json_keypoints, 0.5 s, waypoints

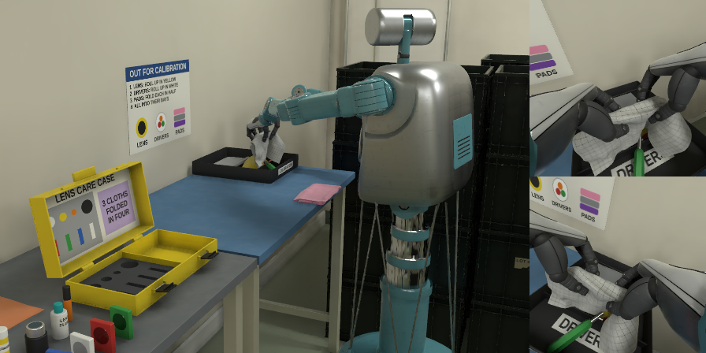R 703 -172 967, -4 40 -92, 98 19 3, 14, tips 15 33 124, 21 61 125, 4 62 125. L 693 -113 967, 13 -54 -83, -98 -19 -4, 11, tips 15 -34 124, 21 -61 126, 4 -61 125. Base. Camera -713 1868 1462, 55 -79 -26, -82 -57 1
{"right": {"points": [708.5, -219.2, 1077.0, 686.4, -174.7, 966.4, 719.9, -168.3, 967.6], "thumb": [15.1, 32.8, 123.8], "index": [20.9, 61.4, 124.8], "middle": [3.9, 62.4, 125.0]}, "left": {"points": [676.8, -48.1, 1066.9, 677.4, -115.4, 966.3, 708.2, -109.6, 967.5], "thumb": [14.8, -34.3, 124.0], "index": [21.2, -60.6, 125.9], "middle": [4.5, -60.8, 125.5]}, "base": [0.0, 0.0, 0.000]}

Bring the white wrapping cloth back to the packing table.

{"right": {"points": [705.2, -217.4, 1085.9, 683.4, -172.7, 975.3, 717.3, -166.6, 976.5], "thumb": [15.1, 31.9, 123.8], "middle": [3.9, 62.5, 124.9]}, "left": {"points": [675.0, -45.7, 1075.8, 675.8, -113.0, 975.3, 705.1, -107.7, 976.4], "thumb": [15.0, -35.4, 123.8], "index": [21.2, -59.1, 125.5], "middle": [4.5, -61.2, 125.5]}, "base": [0.3, -0.2, 0.000]}
